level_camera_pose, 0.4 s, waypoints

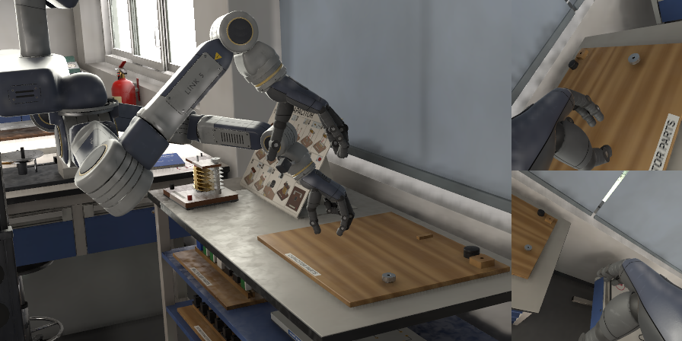R 71 292 1300, 0 100 0, 99 0 14, 96, tips 15 -12 123, 21 106 124, 4 106 125, -13 107 122, -28 104 102. L 141 567 1706, -1 100 0, -98 -1 22, 36, tips 15 -21 124, 24 -72 125, 6 -72 125, -10 -41 66, -22 -39 59. Base. Camera 651, -1 24 97, 100 5 0
R518573575500600500599500514096t500500500i500500500m500500500r500500500l500500500 L535642677499600500402499522036t500500500i500500500m500500500r500500500l500500500 B500500500

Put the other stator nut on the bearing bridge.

L538648671500600501403500522036t500501500i500500501
